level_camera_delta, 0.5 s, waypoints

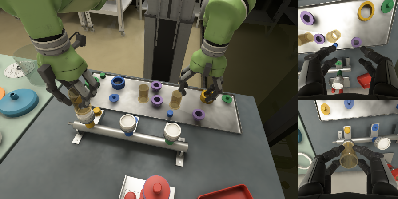R -173 325 276, 0 100 1, 97 0 -25, 18, tips 19 -16 146, 18 18 146, -18 18 146, -18 -16 146. L 171 373 359, 0 100 0, 95 0 -33, 60, tips 19 38 147, 18 -38 147, -18 -38 147, -18 38 147. Base. Camera 518, 3 76 65, 100 -4 0

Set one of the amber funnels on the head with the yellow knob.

R500505500499500500486t500509497i500485495m500485495r500515494 L501500501500500500501t500500500i500501500m500500500r500499500 B500500500
